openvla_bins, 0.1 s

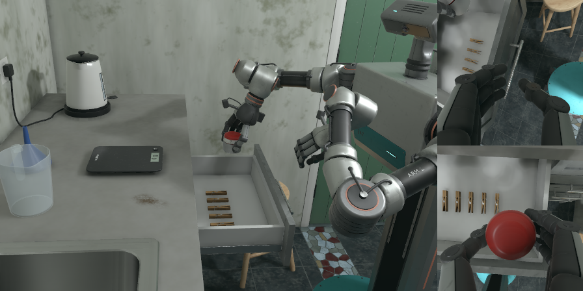R 48 -9 1364, -42 85 31, -23 -43 87, 56, tips 0 -36 144, 23 30 146, 0 37 147, -23 32 146. L 265 42 1248, -49 59 64, 87 22 45, 18, tips 0 22 145, 23 -14 146, 0 -14 146, -23 -14 146. Base. Camera 736, 4 -90 -42

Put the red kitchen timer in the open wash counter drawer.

128 144 136 127 130 129 83 128 128 128 128 128 128 128 128 128 128 128 128 130 144 138 122 128 129 21 128 129 126 128 133 126 128 132 126 128 132 126 128 128 128
